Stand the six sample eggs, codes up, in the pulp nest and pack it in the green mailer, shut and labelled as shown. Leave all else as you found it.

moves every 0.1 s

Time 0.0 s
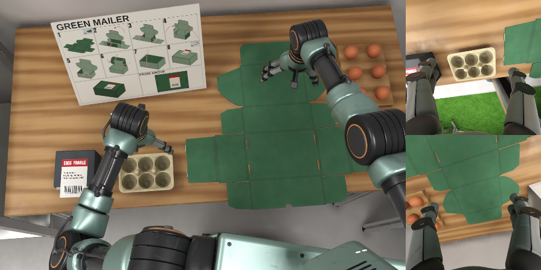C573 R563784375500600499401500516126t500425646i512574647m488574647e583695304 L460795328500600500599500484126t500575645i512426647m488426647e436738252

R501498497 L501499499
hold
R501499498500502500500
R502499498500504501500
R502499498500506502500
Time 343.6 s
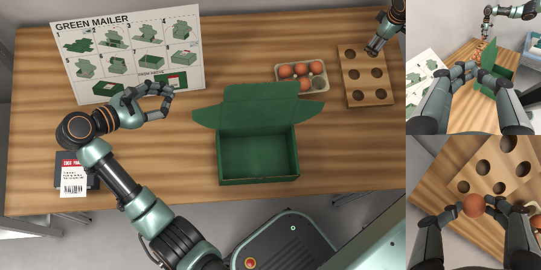C573 R636804413501600500441501419037t500473645i512527646m488528646e664739339 L481736344576541551556500417000t500504645i512495646m488496646e489733257

R452493471499494501500
R450498470500493501500
R451499469500493500500
R451499470500493500500
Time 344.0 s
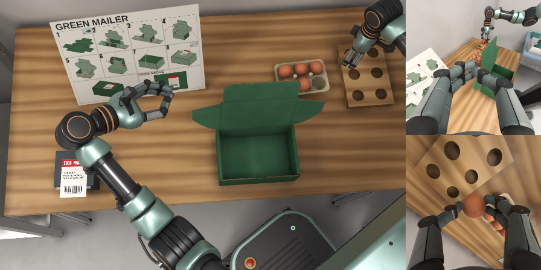C573 R615803401501600500449500414037t500473645i512527646m488528646e657746333 L481736344576541551556500417000t500504645i512495646m488496646e489733257

R451500470500493500500
R454507472500493501500
R461514476499494501500
R475512484
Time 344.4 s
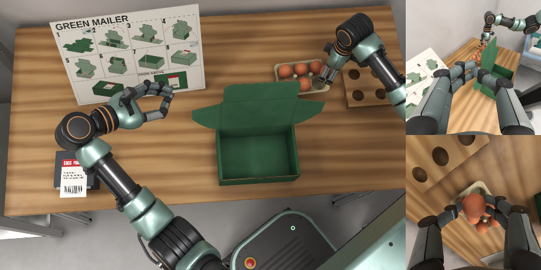C573 R597807391500600499457499410037t500473645i512527646m488528646e644755326 L481736344576541551556500417000t500504645i512495646m488496646e489733257

R492504494500499500500
hold
R502499499
hold
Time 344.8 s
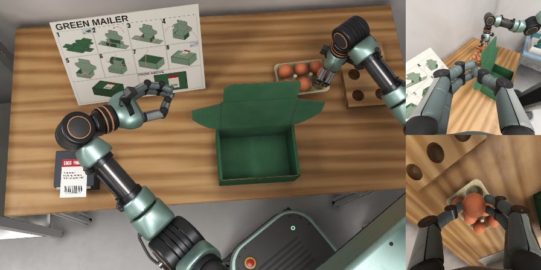C573 R597808391500600500458500409037t500473645i512527646m488528646e642756325 L481736344576541551556500417000t500504645i512495646m488496646e489733257

hold
R500509499
R501518499500501500500
R501523498
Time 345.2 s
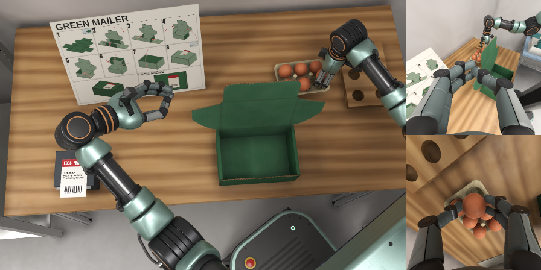C573 R597813390500600499457499410037t500473645i512527646m488528646e641756324 L481736344576541551556500417000t500504645i512495646m488496646e489733257

R501522499500501500500
R501520499500501500500
R500518499t500505499i500497500m500496500
R500510499t500502500i500499500m500499500
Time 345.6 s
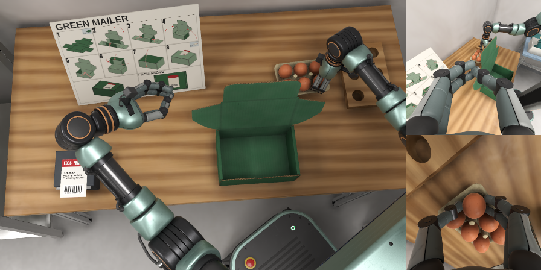C573 R597820390500600499456499410037t500473645i512527646m488528647e639757323 L481736344576541551556500417000t500504645i512495646m488496646e489733257

R501503499501500500500t500499500i500501500m500501500
Rt500497500i500502500m500502500
Rt500496500i500504500m500503500
Rm500503500
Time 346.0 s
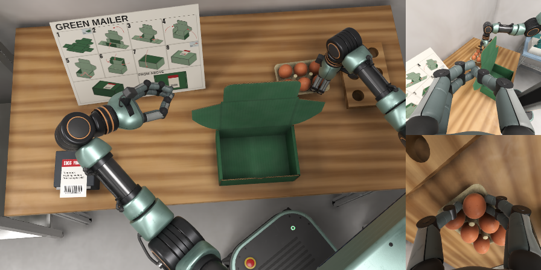C573 R597821390500600500456500410042t500470645i512528646m488531647e639757323 L481736344576541551556500417000t500504645i512495646m488496646e489733257

hold
Rt500498500i500504501
Ri500504501
Ri500505501
R501498499t500498500
R501489499i500505501
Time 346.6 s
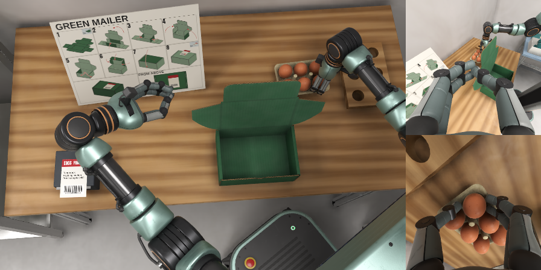C573 R597821390500600500456500410044t500469645i512530646m488532647e639757323 L481736344576541551556500417000t500504645i512495646m488496646e489733257

R501479500i500504500
R500471500t500499500i500499500
R499471499500501500500t500495500i500502500m500504500
R494480500500508499500t500487500i500510500m500513500
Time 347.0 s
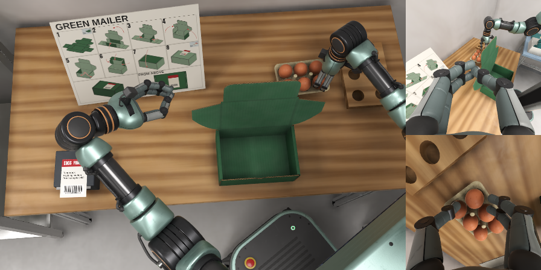C573 R597813390500600500456500410048t500468645i512534647m488532647e641756324 L481736344576541551556500417000t500504645i512495646m488496646e489733257

R489489502500515498500t500479500i500519500m500520500
R486496502500519497500t500476501i500525500m500525500
R486497502501520497500t500472500i500527500m500525500
R487497502502520497500t500484500m500518499
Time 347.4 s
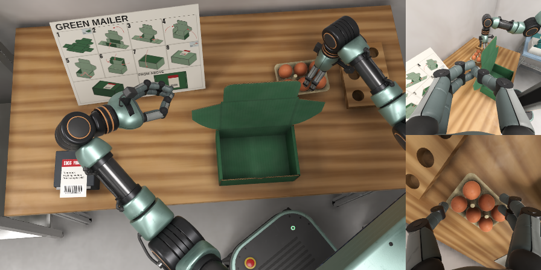C573 R592809391503600500435502424102t500440646i512559647m488559648e634756325 L481736344576541551556500417000t500504645i512495646m488496646e489733257

R487496502502520497500t500490499i500511499m500511499
R486496501502520497500t500495499
R486497502502520498500
R487497502502519498500t500499500
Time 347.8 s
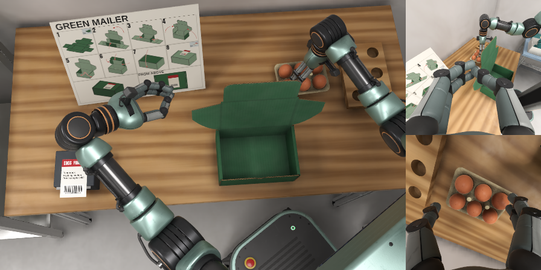C573 R586808393507600501416507446124t500429645i512570647m488570647e626755326 L481736344576541551556500417000t500504645i512495646m488496646e489733257

R487497502502519497500
R487496502502519497500
R487496501502519497500
R487496502503519497500
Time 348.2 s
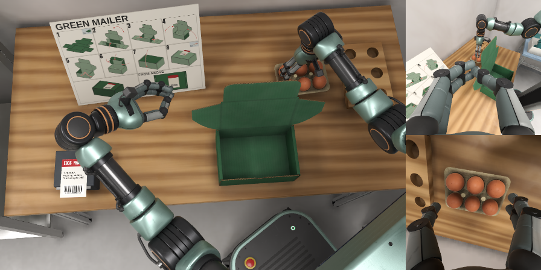C573 R580807394512599501405512471123t500429646i512570647m488570647e618753327 L481736344576541551556500417000t500504645i512495646m488496646e489733257

R487497501503518497500
R492498501503512498500
hold
hold
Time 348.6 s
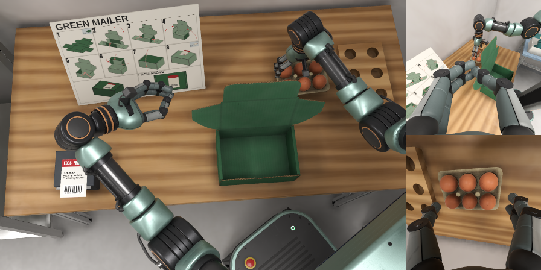C573 R577806395515599502402516489123t500429646i512570647m488570647e613752328 L480736344576541551556500417000t500504645i512495646m488496646e489733257

hold
hold
hold
R501510499
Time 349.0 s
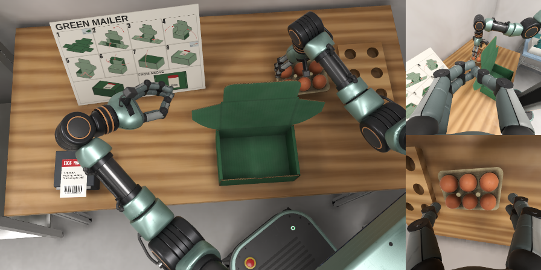C573 R577806395515599502402515488123t500429646i512570647m488570647e614752328 L481736344576541551556500417000t500504645i512495646m488496646e489733257

R501520499
R501526499500499500500
R501526499
R500525499
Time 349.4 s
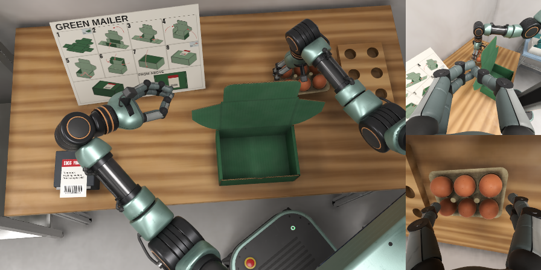C573 R577816395516599502402516487123t500429646i512570647m488570647e613752328 L481736344576541551556500417000t500504645i512495646m488496646e489733257

R500521499
R500512499
R501505499
Rt500506501i500496500m500496500
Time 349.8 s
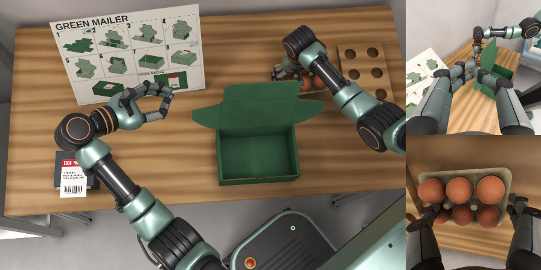C573 R577822394516599502402517488126t500427645i512570647m488570647e612751328 L480736343576541551556500417000t500504645i512495646m488496646e489733257

Rt500514501i500488500m500488500
Rt500507502i500497501m500497501
Rt500513504i500494503m500494503
Rt500519505i500489504m500489504
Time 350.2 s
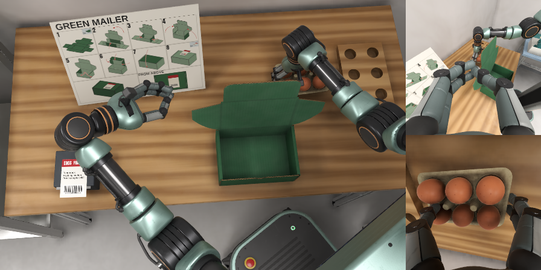C573 R577822394517599502402517488121t500429644i512568647m488568647e611751328 L480736344576541551556500417000t500504645i512495646m488496646e489733257

Rt500520505i500487504m500487504
Rt500520504i500486503m500486503
Ri500487502
Rm500487502
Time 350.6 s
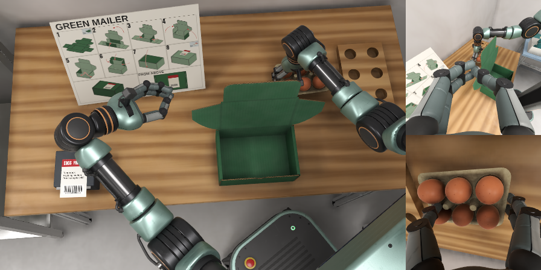C573 R576822394517599502402517488117t500431646i512565648m488566648e611751328 L480736343576540551556500417000t500504645i512495646m488496646e489733257

hold
hold
hold
hold
Rt500519503
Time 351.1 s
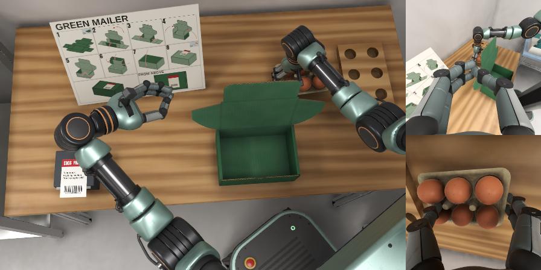C573 R576822394517598502402517488116t500432646i512565648m488565648e611751328 L480736343576541551556500417000t500504645i512495646m488496646e489733257

hold
Rt500519503
hold
hold
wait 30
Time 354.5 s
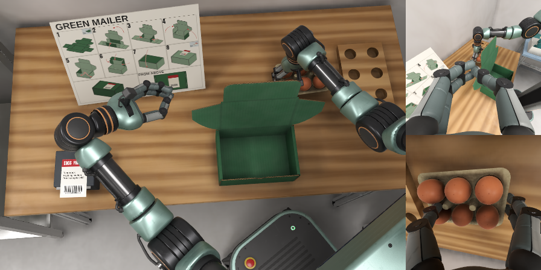C573 R576822394517598502402518488115t500432646i512565648m488565648e611751328 L480736343576541551556500417000t500504645i512495646m488496646e489733257

hold
hold
R503501500t500520503i500487502m500487502
R503495500
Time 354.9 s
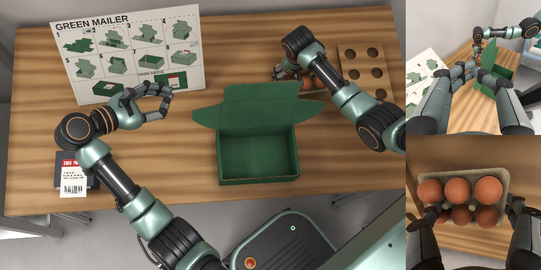C573 R576822394517598502402518488114t500433646i512564648m488564648e611751328 L480736343576541551556500417000t500504645i512495646m488496646e489733257

R503486500
R502468500t500518502i500487502m500487502
R503454499500499502500
R517459497500497501500
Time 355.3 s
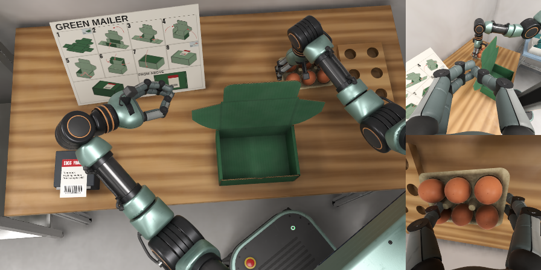C573 R578809395514599502402515486110t500436647i512563648m488564648e614753327 L481736344576541551556500417000t500504645i512495646m488496646e489733257

R533476497500495500500t500517502
R542487497500494499500
R542489498500494500500
R543489496500494500500
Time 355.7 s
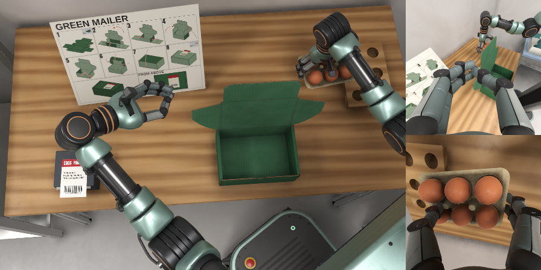C573 R594803394514599504403514478110t500436647i512563648m488564648e629756326 L481736344576541551556500417000t500504645i512495646m488496646e489733257

R542488493500494499500
R540488487500495499500
R537487483500495500500
R536486478500494500500
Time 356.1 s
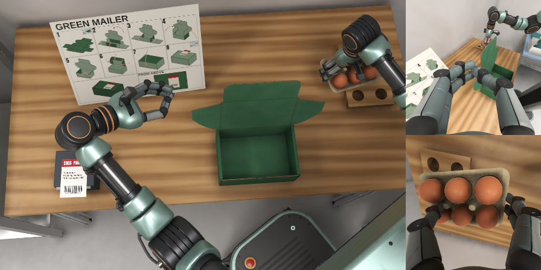C573 R610799388514599505406515470110t500436647i512563648m488564648e648755324 L481736344576541551556500417000t500504645i512495646m488496646e489733257

R534485474500494499500
R530486470499494499500
R525487470499494499500
R514491480
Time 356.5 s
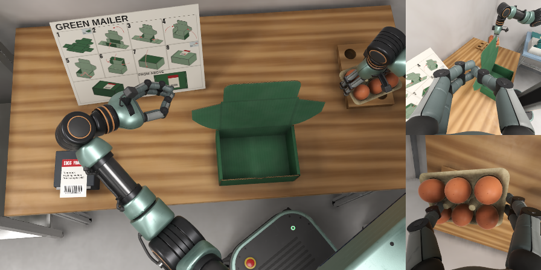C573 R621795378514599506408515463110t500436647i512563648m488564648e670748321 L481736344576541551556500417000t500504645i512495646m488496646e489733257

R505495492500499500500
hold
hold
R500498499
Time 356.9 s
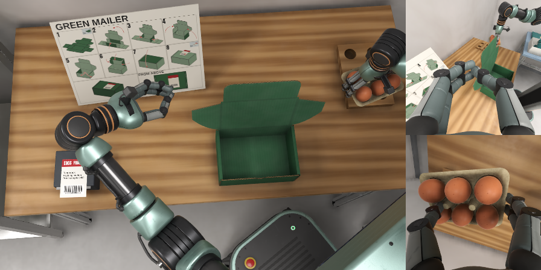C573 R622794377514599505409515462110t500436647i512563648m488564648e674746321 L481736344576541551556500417000t500504645i512495646m488496646e489733258

hold
hold
R501497497
hold
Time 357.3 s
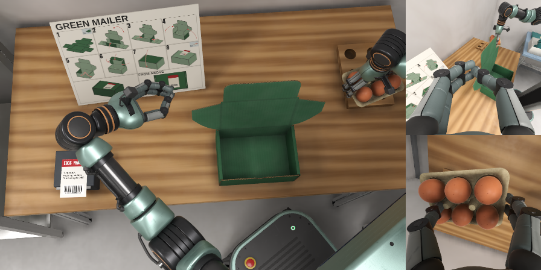C573 R622794376514599505409515462110t500436647i512563648m488563648e674746321 L481736344576541551556500417000t500504645i512495646m488496646e489733257

hold
hold
B499503500
B494511498
B487523496
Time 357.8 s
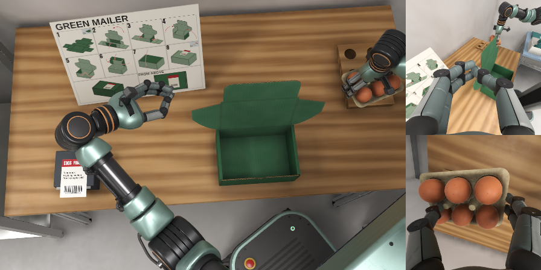C573 R622794376513599505409514462110t500436647i512563648m488563648e673746319 L481736344576541551556500417000t500504645i512495646m488496646e488733256

B479535494
R498494493501500499500 B474545493
B470553492
B468556491
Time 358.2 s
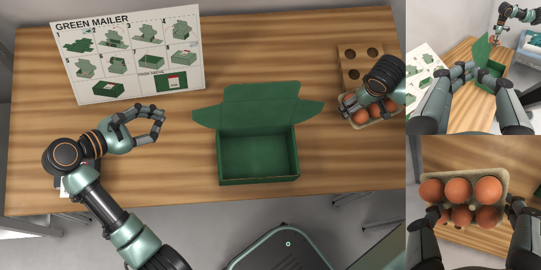C573 R617794356514599505408515464110t500436647i512563648m488563648e667746299 L475736326577541549554500416000t500504645i512495646m488496646e480733239

B468556491
B469554491
B473549492
B476543493
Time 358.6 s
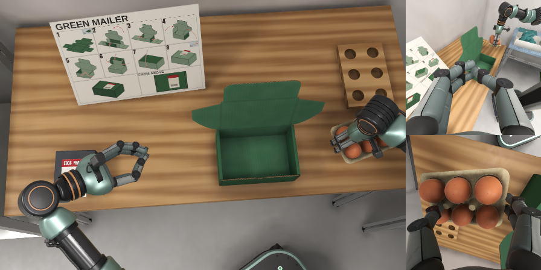C573 R609794331514599505407515467109t500436647i512563648m488563648e658746273 L466736305578541547552500414000t500504645i512495646m488496646e470733219

B482532495
R501499500 B488520496
B495508498
hold
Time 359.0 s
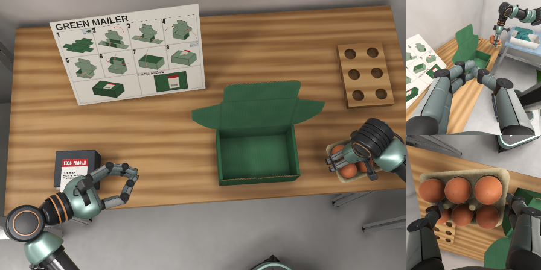C573 R605793320515599505407516468109t500436647i512563648m488563648e653746262 L462736295579540547551500414000t500504645i512495646m488496646e466733210

hold
Rt500515502i500486502m500486502
hold
hold
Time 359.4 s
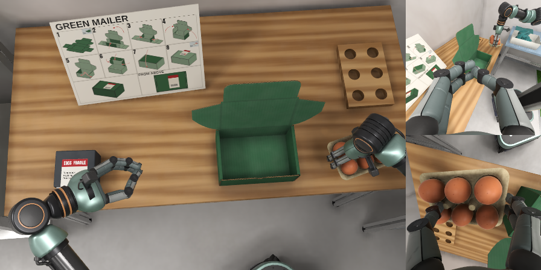C573 R607795322514599504407515468109t500436647i512563648m488563648e654746263 L464736298579541546551500414000t500504645i512495646m488496646e466733211

hold
hold
hold
hold
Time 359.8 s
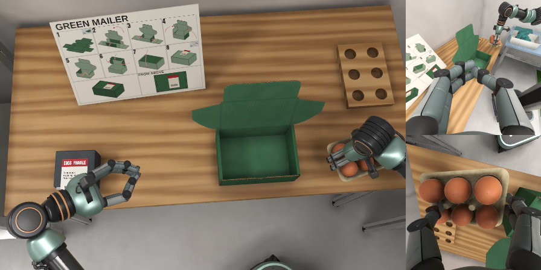C573 R606794321514599505407515468109t500436647i512563648m488563648e654746262 L463736297579541546551500414000t500504645i512495646m488496646e466733210

hold
R481497500502503500500
R462497502504506500500
R449497504504507501500
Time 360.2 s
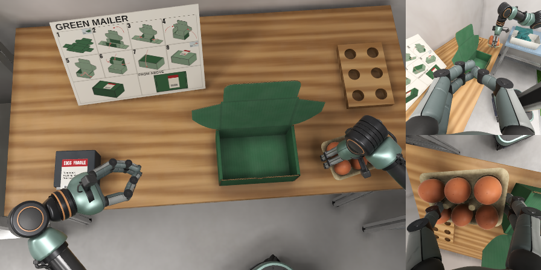C573 R599794322514599506405515472109t500436647i512562648m488563648e644753261 L464736297579541546551500414000t500504645i512495646m488496646e466733210

R449497505504508501500
R452497505504508501500
R454497504503508501500
R453497504503508502500
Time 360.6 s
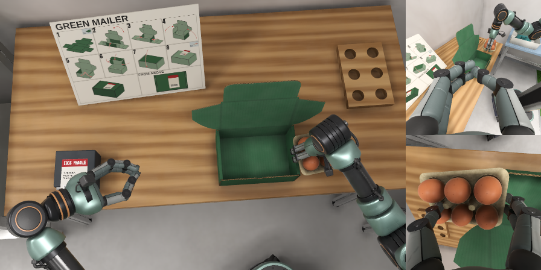C573 R579794325513599509402515484109t500436647i512562648m488563648e616761258 L463736297579541546551500414000t500504645i512495646m488496646e466733210

R453497504503507502500
R453498505502508502500
R452498505500508502500
R454498506498505501500
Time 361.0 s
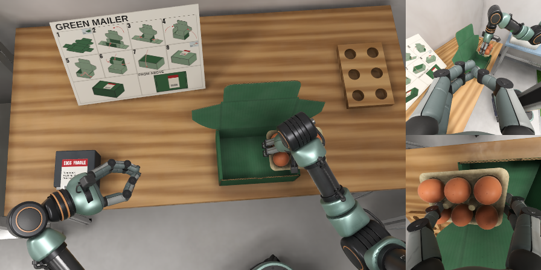C573 R559794327512599509401512495109t500436647i512562648m488563648e595759258 L463736297579541546551500414000t500504645i512495646m488496646e466733210

R453497506496503499500
R453497506494500497500
R455497505494498497500
R472497503497498498500
